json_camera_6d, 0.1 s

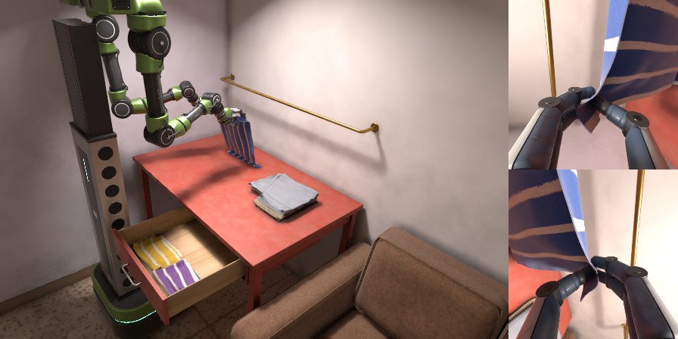R -64 -277 1880, 73 -2 68, 25 -92 -29, 0, tips 0 -4 141, 12 5 144, -12 5 145. L -213 -367 2034, 73 -3 68, -25 92 30, 0, tips 0 3 141, 12 -6 144, -12 -6 145. Base. Camera 1747, 4 -88 -47
{"right": {"position": [-0.064, -0.277, 1.880], "rotation": [-0.632, -0.385, 0.672, 0.250, -0.923, -0.293], "gripper": 0.000, "thumb": [0.000, -0.004, 0.141], "index": [0.012, 0.005, 0.144], "middle": [-0.012, 0.005, 0.145]}, "left": {"position": [-0.213, -0.367, 2.034], "rotation": [0.637, 0.389, -0.665, -0.249, 0.921, 0.300], "gripper": 0.000, "thumb": [0.000, 0.003, 0.141], "index": [0.012, -0.006, 0.144], "middle": [-0.012, -0.006, 0.145]}, "base": [0.000, 0.000, 0.000]}

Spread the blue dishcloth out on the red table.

{"right": {"position": [-0.087, -0.245, 1.877], "rotation": [-0.633, -0.387, 0.671, 0.303, -0.921, -0.246], "gripper": 0.000, "thumb": [0.000, 0.010, 0.134], "index": [0.012, -0.009, 0.137], "middle": [-0.012, -0.008, 0.138]}, "left": {"position": [-0.235, -0.333, 2.032], "rotation": [0.637, 0.387, -0.666, -0.305, 0.921, 0.243], "gripper": 0.000, "thumb": [0.000, -0.011, 0.133], "index": [0.012, 0.007, 0.138], "middle": [-0.012, 0.007, 0.138]}, "base": [0.000, 0.000, 0.000]}
